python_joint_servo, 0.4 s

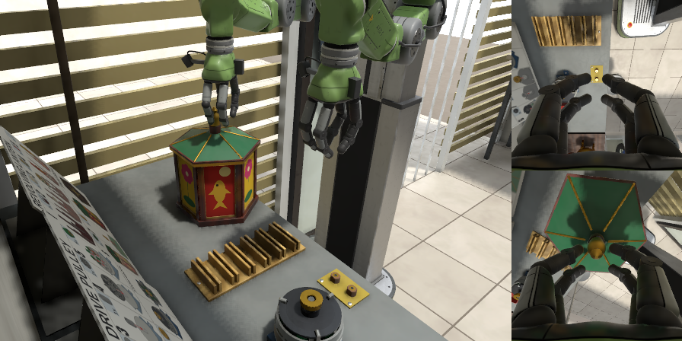R joints -26 -14 94 25 131 134 -60, 476 -8 256, 0 0 -100, -81 -59 0, 37, tips 18 -26 146, 18 26 147, -18 27 147, -18 -27 147. L joints 16 -25 93 50 107 163 87, 455 302 293, 0 0 -100, -100 7 0, 15, tips 18 15 146, 18 -16 146, -18 -15 147, -18 15 146. Torso joints 830. Base. Camera 974 721 610, -55 -67 -50, -77 63 1
right.servo_j([-0.447, -0.240, 1.645, 0.441, 2.279, 2.332, -1.048])
right.gripper.move(0.037)
right.move_thumb(0.018, -0.026, 0.146)
right.move_index(0.018, 0.026, 0.147)
right.move_middle(-0.018, 0.027, 0.147)
right.move_ring(-0.018, -0.027, 0.147)
left.servo_j([0.273, -0.428, 1.617, 0.870, 1.865, 2.844, 1.518])
left.gripper.move(0.015)
left.move_thumb(0.018, 0.015, 0.146)
left.move_index(0.018, -0.016, 0.146)
left.move_middle(-0.018, -0.015, 0.147)
left.move_ring(-0.018, 0.015, 0.146)
torso.move(0.830)
base.move(0.000, 0.000, 0.000)

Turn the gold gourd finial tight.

right.servo_j([-0.426, -0.310, 1.689, 0.471, 2.268, 2.341, -1.976])
right.move_middle(-0.018, 0.026, 0.147)
left.servo_j([0.272, -0.427, 1.615, 0.871, 1.866, 2.843, 1.519])
left.move_thumb(0.018, 0.014, 0.146)
